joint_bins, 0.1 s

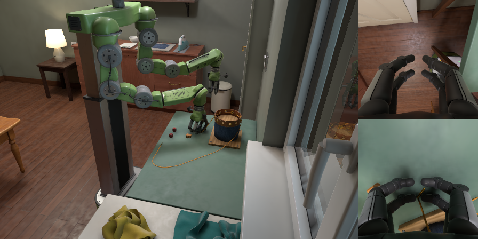R joints -34 -7 61 41 39 -117 9, 454 51 798, 0 0 -100, 44 90 0, 11, tips 18 -14 129, 18 13 128, -18 13 128, -18 -12 128. L joints 35 -9 71 46 53 -139 108, 442 452 891, 0 0 -100, 0 -100 0, 14, tips 19 15 146, 18 -15 147, -18 -16 146, -18 16 147. Torso joints 706. Base. Camera 818 -1249 1638, -30 82 -49, 94 35 0

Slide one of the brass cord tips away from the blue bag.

128 129 128 126 128 128 134 13 128 120 133 128 141 136 128 141 136 128 115 136 128 128 128 128 128 128 128 29 128 128 128 128 128 128 128 128 128 128 128 128 128 128 128 128
